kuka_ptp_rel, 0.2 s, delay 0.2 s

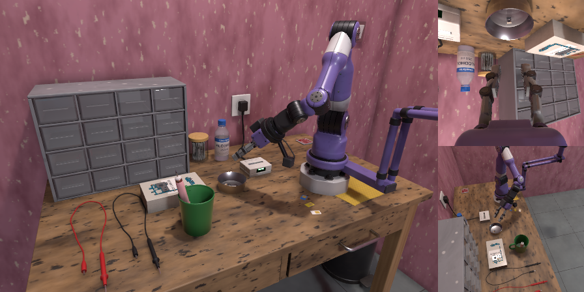R joints -29 2 142 51 24 61, 260 -72 122, 36 -62 -70, 86 50 0, 31. Camera 628 558 445, -40 -84 -38, -90 43 0

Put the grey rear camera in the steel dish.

PTP_REL {A1 -0.09, A2 -0.07, A3 -0.02, A4 0.03, A5 0.14, A6 -0.06}
GRIP(82.0)
